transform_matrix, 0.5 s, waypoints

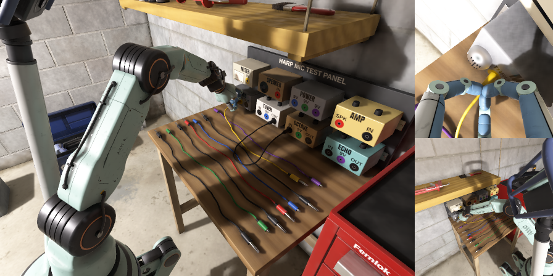R 675 301 35, 64 14 -75, 30 -95 8, 1, tips 0 -10 133, 5 3 130, -8 6 133. Base. Camera 96 -427 535, 40 70 -60, 84 -53 -6
matrix: 0.703 0.302 0.644 0.675 0.281 -0.950 0.138 0.301 0.653 0.084 -0.753 0.035; gripper: 0.001; thumb: 0.000 -0.010 0.133; index: 0.005 0.003 0.130; middle: -0.008 0.006 0.133
base: 0.000 0.000 0.000

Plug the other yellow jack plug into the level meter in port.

matrix: 0.705 0.300 0.643 0.664 0.280 -0.950 0.137 0.299 0.652 0.084 -0.754 0.040; gripper: 0.026; thumb: 0.000 -0.022 0.133; index: 0.019 0.011 0.132; middle: -0.019 0.011 0.132
